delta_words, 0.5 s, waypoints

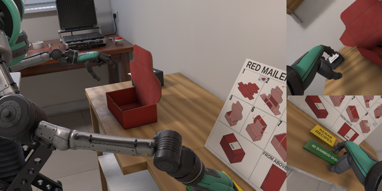R 121 528 600, 1 100 1, 96 -1 29, 52, tips 14 14 124, 24 81 125, 6 81 125, -10 40 66, -21 39 60. L -201 421 1396, 56 82 10, -81 57 -15, 73, tips 15 -3 125, 24 -91 126, 6 -91 125, -10 -40 67, -21 -39 59. Base. Camera 543, -3 36 93, 100 8 0

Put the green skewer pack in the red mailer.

R left 2 down 2 tipaway 0 close 24t500505500i500490500m500492500l500500500 L near 1 open 1t500500500i500500500m500500500r500500500l500500500 B500500500
